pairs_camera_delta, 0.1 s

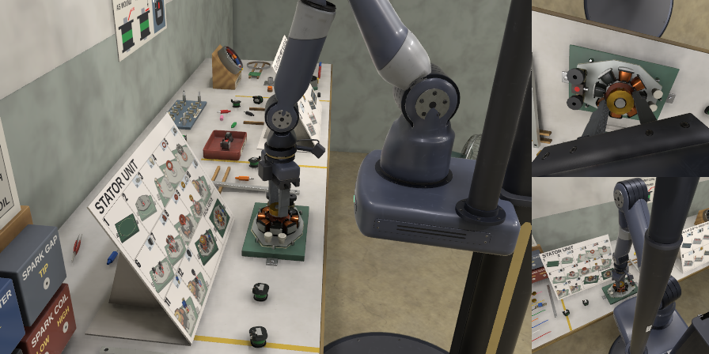R 28 65 1208, -2 89 46, 38 43 -82, 43. Base. Camera 1483, 2 -89 -46

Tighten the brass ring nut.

position x=+1 y=+0 z=+0 rotation rx=-0.4 ry=+8.1 rz=+4.0 grip=-11 | base forward=+0 left=+0 turn_left=+0.0
